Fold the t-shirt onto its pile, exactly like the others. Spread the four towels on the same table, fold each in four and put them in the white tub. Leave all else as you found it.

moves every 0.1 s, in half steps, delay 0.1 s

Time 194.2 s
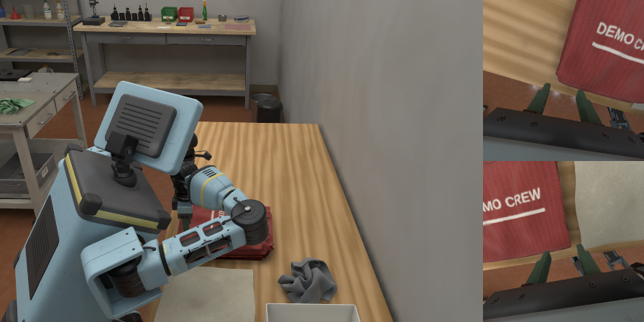C530 R456720529500600500505500400050e507668471 L449722591500600500510500400050e387675637

R524446435 L501456544501490502500
R527450425 L499460551501490502500
R529454420e509484410 L499468553500492500500
R523468437e502484427 L497478554500494500500
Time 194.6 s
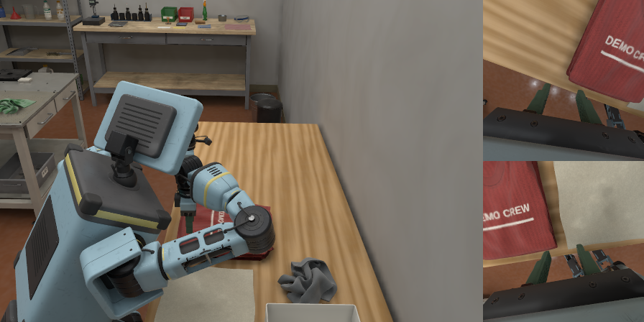C530 R461708514500600501505501400050e509663455 L449712601500600500517500401050e383673637

R509488471e502496468 L498486549502494499500
R502498495 L498492532
L500498513500498500500
hold
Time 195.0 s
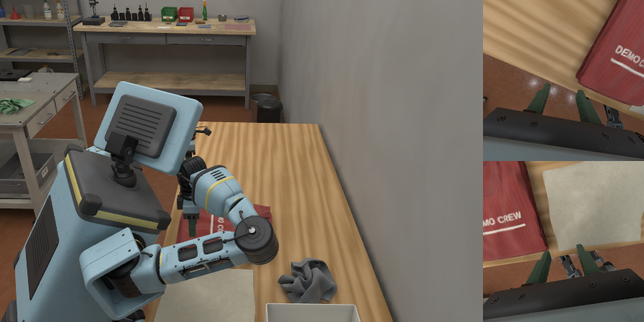C530 R463704506500600500505500400050e510662446 L449709611500600500521500402050e379673637

hold
hold
hold
B502501495
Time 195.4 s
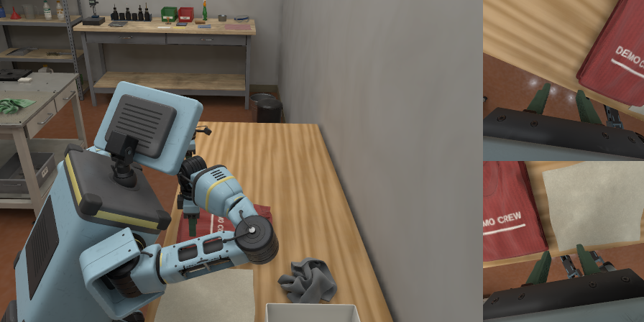C530 R463704506500600500505500400050e510662446 L449709611500600500521500402050e379673637

B508504482
B516507464
R503502503 B523509449
B527510442
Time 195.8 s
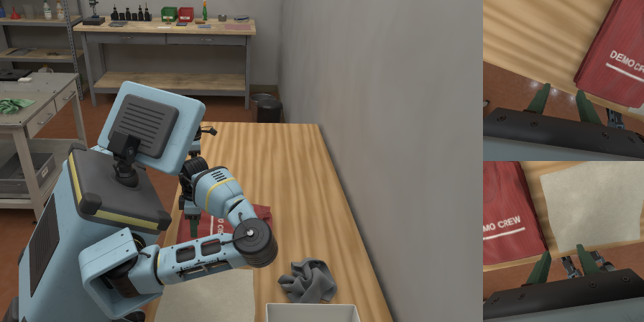C530 R466703504500600500499500400050e509662442 L458708610500600500516500401050e389673640

B527510441
B524509447
B518507459
B510504476
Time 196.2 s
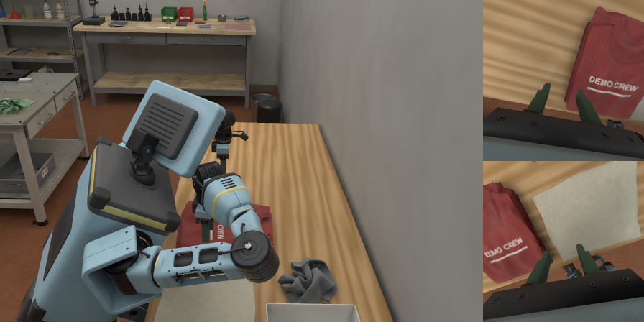C530 R477704499500600500482500402050e508662429 L487709604500600500498500400050e424673646

hold
hold
hold
hold
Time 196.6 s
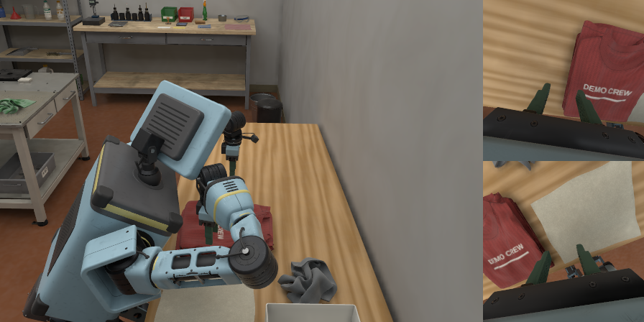C530 R478704497500600500478500403050e507662426 L493709602500600500494500400050e433673646

hold
hold
hold
R512496481500506500485 L511496482499498498495
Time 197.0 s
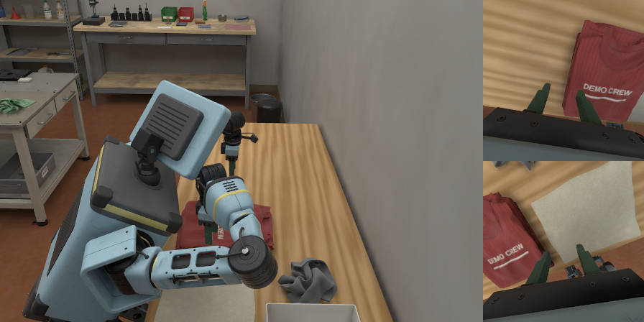C530 R478704497500600500478500402050e507662426 L493709602500600500494500400050e432673646

R527492461500512500500 L526494464
R540490444500518500500 L538492445501496497500
R547488433500522500500 L545490434501494496500
R552488425500526500500e466516414 L549490428501494496500
